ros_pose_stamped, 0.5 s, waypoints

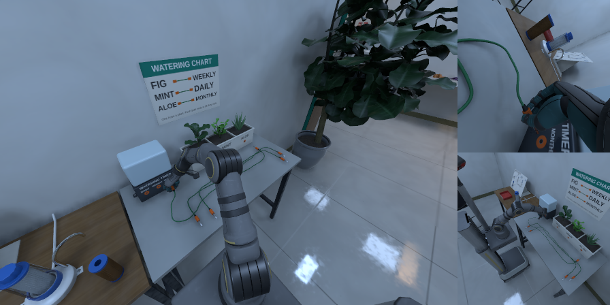R 556 3 57, 28 0 -96, 0 100 0, 9, tips 14 27 104, 17 50 105, 3 48 106. Base. Camera 5 103 688, 59 -50 -63, -65 -76 0
pose: {position: {x: 0.5555, y: 0.0032, z: 0.0567}, orientation: {x: -0.001, y: 0.990, z: 0.002, w: 0.141}}
gripper: {position: 0.0092}
thumb: {thumb_x: 0.0141, thumb_y: 0.0268, thumb_z: 0.1044}
index: {index_x: 0.0170, index_y: 0.0495, index_z: 0.1050}
middle: {middle_x: 0.0030, middle_y: 0.0478, middle_z: 0.1055}
base: {forward: 0.0000, left: 0.0000, turn_left: 0.000}

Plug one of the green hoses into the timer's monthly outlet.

pose: {position: {x: 0.5584, y: 0.0016, z: 0.0553}, orientation: {x: 0.000, y: 0.990, z: 0.001, w: 0.142}}
gripper: {position: 0.0000}
thumb: {thumb_x: 0.0120, thumb_y: 0.0398, thumb_z: 0.1004}
index: {index_x: 0.0168, index_y: 0.0415, index_z: 0.1022}
middle: {middle_x: 0.0034, middle_y: 0.0435, middle_z: 0.1035}
base: {forward: 0.0005, left: -0.0001, turn_left: 0.000}
